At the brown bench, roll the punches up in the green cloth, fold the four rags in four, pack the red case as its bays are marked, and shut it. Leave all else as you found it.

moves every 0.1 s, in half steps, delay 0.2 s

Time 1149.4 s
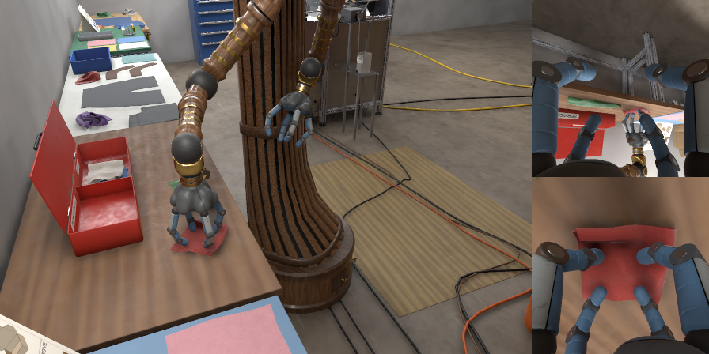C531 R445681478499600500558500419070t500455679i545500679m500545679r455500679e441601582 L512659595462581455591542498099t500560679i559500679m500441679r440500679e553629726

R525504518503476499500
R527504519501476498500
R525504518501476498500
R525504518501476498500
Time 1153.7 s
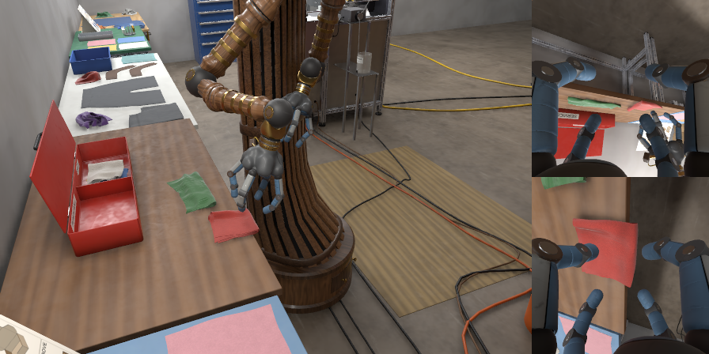C531 R482666500467594488586525456090t500445679i554500679m500555679r445500679e440600588 L512659595462581455591542498099t500560679i559500679m500441679r440500679e553629726

R521528508489500530500
R519528507489500530500t500497500i503500500m500503500r497500500
R516526508489500528500
R507528505492500521500
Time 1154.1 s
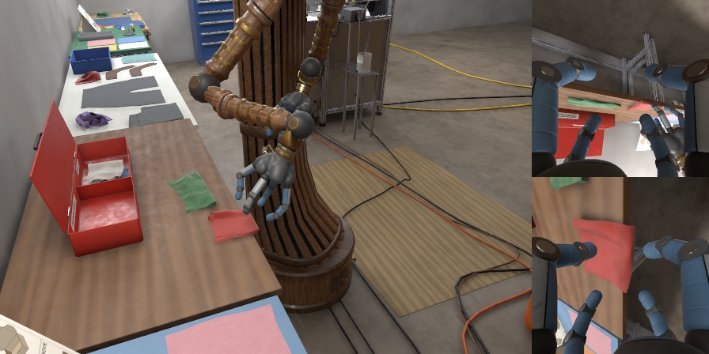C531 R486672501448583481580539454096t500442679i557500679m500558679r442500679e443603582 L512659595462581455591542498099t500560679i559500679m500441679r440500679e553629726

R494530500494500515500
R486532497496500511500
R484530496496500509500t500501500i499500500m500499500r501500500
R478518492498500506500
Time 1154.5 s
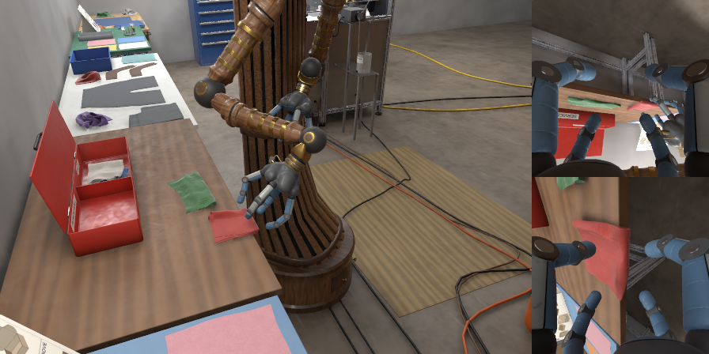C531 R486678501437574477573547451099t500441679i559500679m500559679r441500679e448606577 L512659595462581455591542498099t500560679i559500679m500441679r440500679e553629726

R466506487
R460500487t500501500i499500500m500499500r501500500
R462498488t500503500i497500500m500497500r503500500
R477496493t500503499i496500499m500496499r504500499
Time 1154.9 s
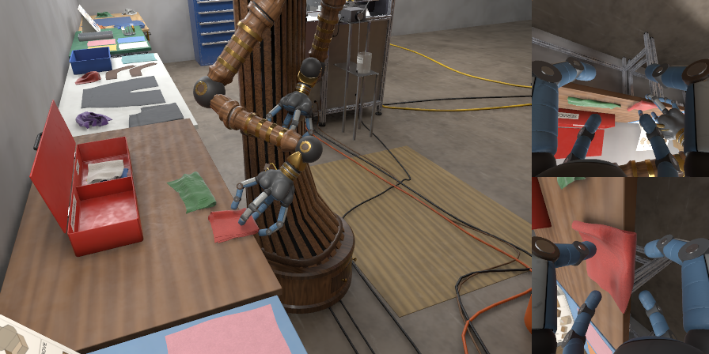C531 R479682498433571476571550451098t500441679i559500679m500559679r441500679e448605577 L512659595462581455591542498099t500560679i559500679m500441679r440500679e553629726

R494494500t500506499i491500498m500490498r510500498
R501494503500500500500t500504500i499500500m499494500r505500500
R503494503t500504500m499495500r504500500
R503494503500500500500t500504501m499496501r502500501
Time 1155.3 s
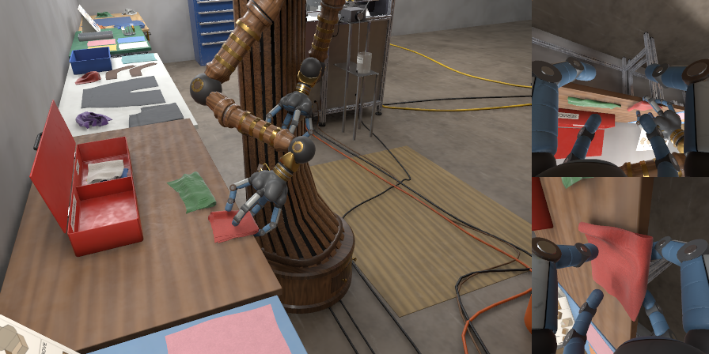C531 R476682497434571476572550451089t500446678i554501678m501555678r448500678e445603578 L512659595462581455591542498099t500560679i559500679m500441679r440500679e553629726

Rt500504500m499495500r504500500
R504496501t500504500i501500500m499499500r504500500
R504494501501500498500i495500499m499494498r503500499
R504494501t500505498i490500498m499490497r507500498
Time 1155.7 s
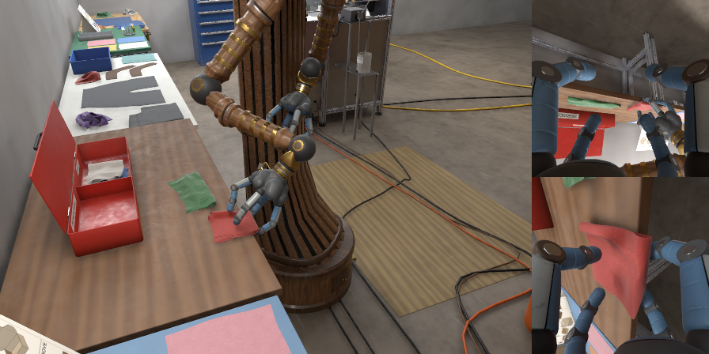C531 R476681497434571476572549451082t500451679i555500679m501552680r451500679e445603578 L512659595462581455591542498099t500560679i559500679m500441679r440500679e553629726

R503494503t500505499i489500498m500489498r508500498
R503496503i493500499m500493499r506500499
Rt500503500i496500500m500495499
Rt500503500i497500500m499495499r503500500
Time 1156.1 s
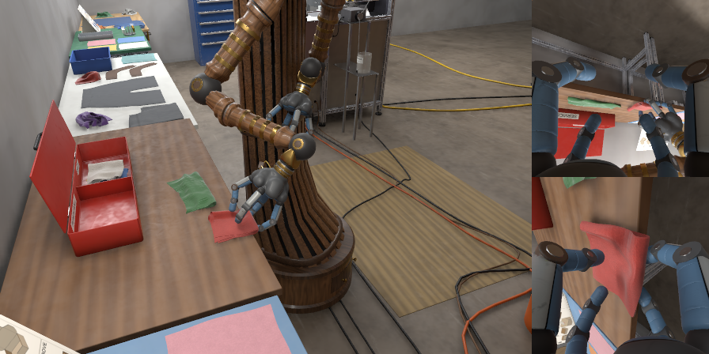C531 R477680498435572476572549451068t500457677i546500677m500544678r459500677e445603578 L512659595462581455591542498099t500560679i559500679m500441679r440500679e553629726

Ri497500500m499495499r503500500
Rt500503500i497500500m499494499r503500500
Ri497500500m499494499r503500500
Rt500503500m499494499
R501496503i497500500m499493499r503500500
Rt500502500i497500500
R501496503t500502500i497500500m499494499r503500500
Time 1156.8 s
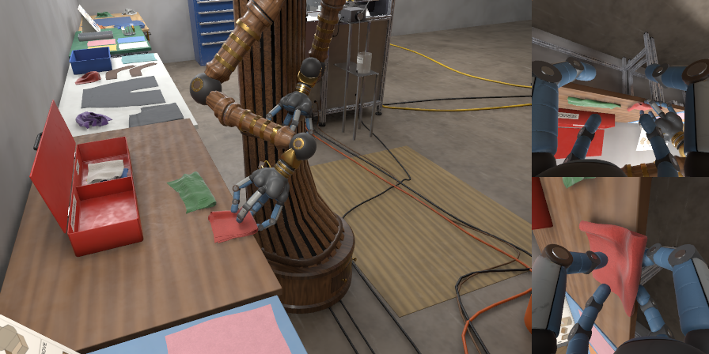C531 R477680498435572476573549451059t500463678i541500677m501541678r464500677e445603578 L512659595462581455591542498099t500560679i559500679m500441679r440500679e553629726

R501496503t500503499i497500499m499494498
R501496503i497500499m499494498r503500499
R502496501t500502500m499494499
R504496501t500502500i498500499r502500499
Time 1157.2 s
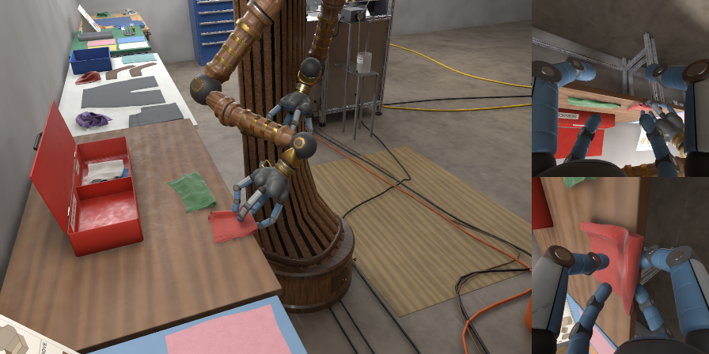C531 R477680498435572476573549451052t500465677i537500677m501537677r467500677e445603578 L512659595462581455591542498099t500560679i559500679m500441679r440500679e553629726

R505496504t500503499i496500499m500496499r503500499
Rt500500502i500500503m500502503r499500503
Rt500505502i496500503m500497503r504500503
R502498501t500508502i493500502m500493502r506500502
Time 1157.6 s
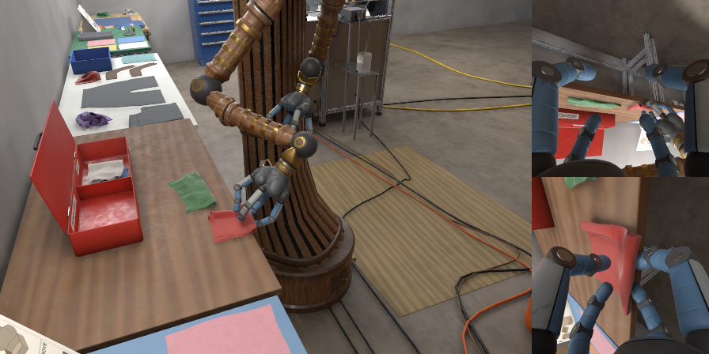C531 R478679498435572476572549451043t500468676i534500676m500531676r470500676e445603578 L512659595462581455591542498099t500560679i559500679m500441679r440500679e553629726

R502498501501500498500t500504500i489500500m500496500r504500500
Rt500505500i493500500m500494500r505500500
R501500503t500504500i495500500m500495500r504500500
Rt500505500i495500500r504500500
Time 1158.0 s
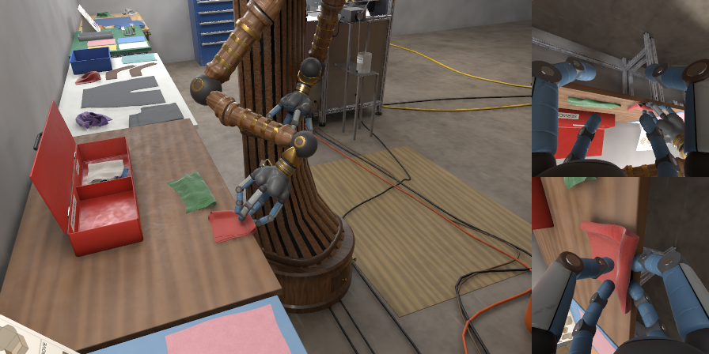C531 R478679498436573476573549451034t500474679i527500679m500527679r474500679e445603578 L512659595462581455591542498099t500560679i559500679m500441679r440500679e553629726

Rt500505500i494500500m500494500r505500500
R502498501501500498500t500501499i497500499m500497499r502500499
Rt500505497i492500496m500491496r508500496
R501500503t500504500i495500500m500495500r504500500
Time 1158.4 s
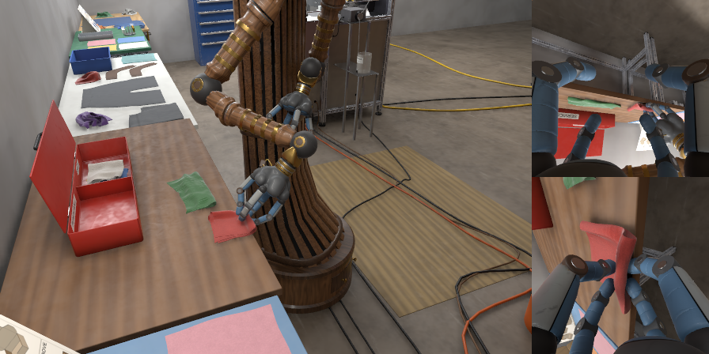C531 R478679498436573476573548451022t500480679i521500679m500521679r479500679e445603578 L512659595462581455591542498099t500560679i559500679m500441679r440500679e553629726

Rt500502501m500497501
R502500501501500498500t500502502i498500502m500498502r501500502
Rt500504500i495500500m500495500r504500500
Rt500505500i494500500m500494500r505500500
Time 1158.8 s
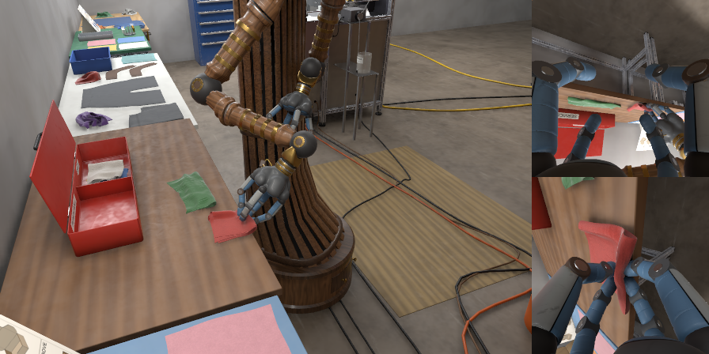C531 R478679498436573477573548452014t500483679i517500679m500517679r482500679e445603578 L512659595462581455591542498099t500560679i559500679m500441679r440500679e553629726

Rt500505500i493499499m499493499r506500500
Rt500506499i492499498m499492498r507501499
Rt500507499i490498498m499490498r508501498
Rt500502499i493498499m500495498r509501498
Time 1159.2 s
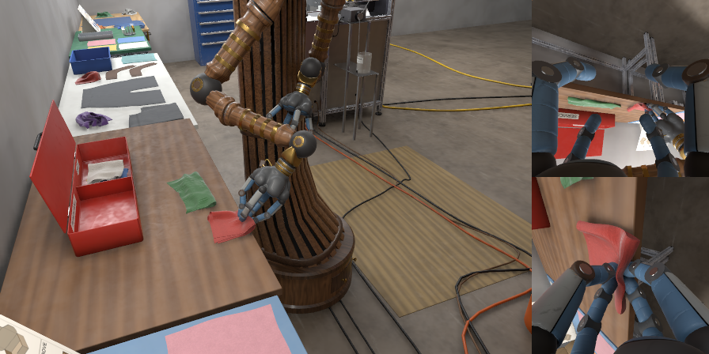C531 R478680498437574477574548452009t500486680i514502681m501515681r485499680e445603579 L512659595462581455591542498099t500560679i559500679m500441679r440500679e553629726

Rt500505497i493498496m499492496r506502497
Rt500511495i485498492m499485492r513502493
Rt500513494i483498490m499482491r515502491
hold
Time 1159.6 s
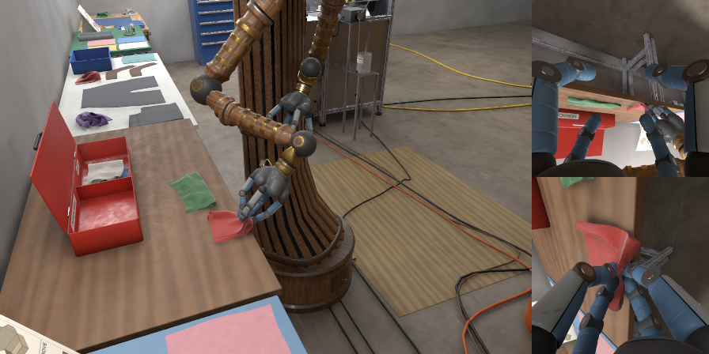C531 R478680498437574477574548452007t500487680i513502682m501513682r487498681e445603579 L512659595462581455591542498099t500560679i559500679m500441679r440500679e553629726

Ri483497490
Rm499482490r515503492
R499498502501500498500i482496490
R496488500501500496500t500512494e489490500
R492478499503500493500t500512493i481496490m499481489r516503491e484486503
R491474496504500491500i481496489
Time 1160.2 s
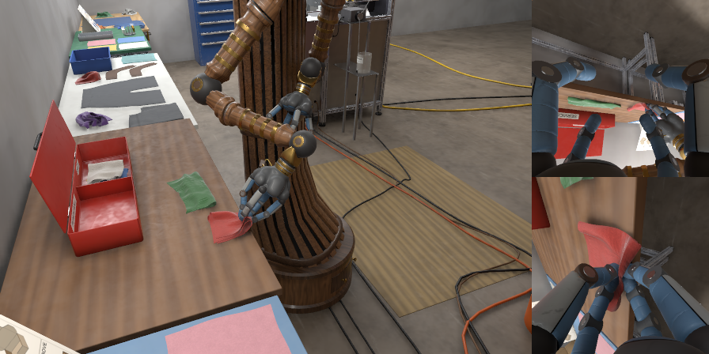C531 R478679498437574477574547452005t500488680i512504681m501513682r488497680e445603579 L512659595462581455591542498099t500560679i559500679m500441679r440500679e553629726

R492474499504500491500i480496489m499480489
R492472499503500493500t500513493m499480488r517503490
R491472496503500493500
R491474496503500493500i479496488m499479488r518503490
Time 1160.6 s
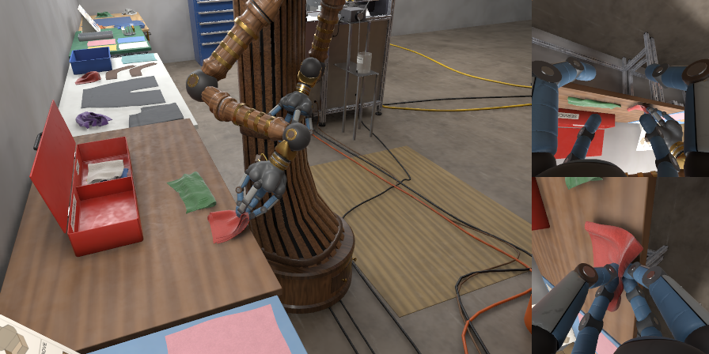C531 R477675498442579479577544453005t500488680i512504682m501513682r488497680e441600580 L512659595462581455591542498099t500560679i559500679m500441679r440500679e553629726

R491476496503500493500
R496484500502500494500t500514492r518503489
Ri478497487m499478487r519503489
hold
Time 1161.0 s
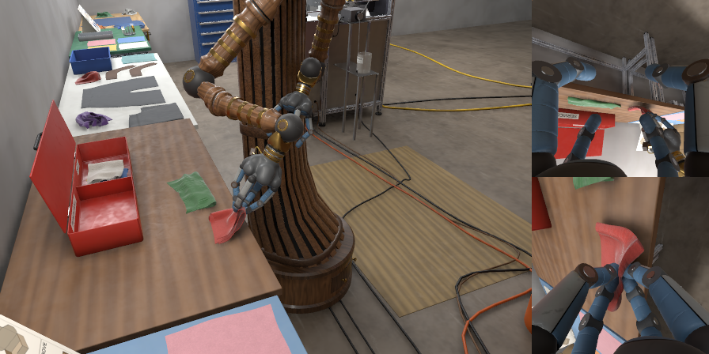C531 R474670497447582481579540454005t500488680i512503682m501513682r489497680e439598582 L512659595462581455591542498099t500560679i559500679m500441679r440500679e553629726

Rm499477487
Rt500515491i477496486m499477486r520503488
R500496500
R491484496503500493500m499476485
R481470495506500485500i476497485r521503487
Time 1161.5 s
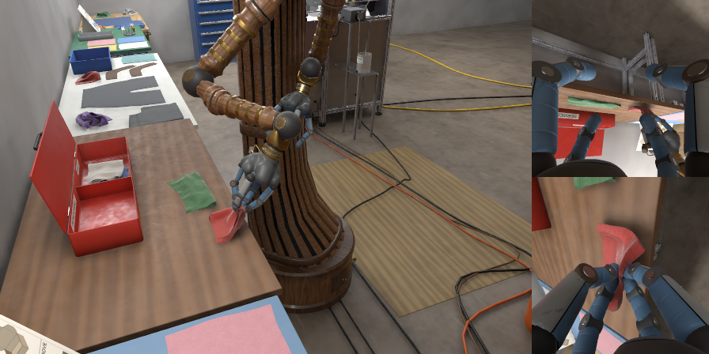C531 R474669497448583481580540454005t500488680i512504681m501513682r489497680e438598583 L512659595462581455591542498099t500560679i559500679m500441679r440500679e553629726

R477462493504500482500t500516491m499475485
R478462492504500482500
R478462492506500483500
R477462493506500483500
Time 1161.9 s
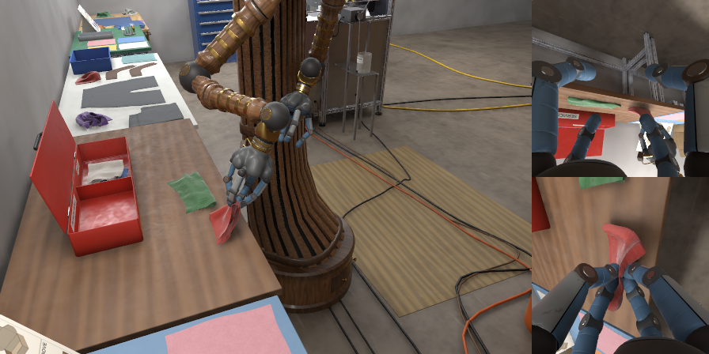C531 R471663495457589484583533455004t500488680i512504681m501512682r489497680e435595586 L512659595462581455591542498099t500560679i559500679m500441679r440500679e553629726

R479464494506500483500
R479462492506500483500
R479460494507500481500
R477458500507500481500
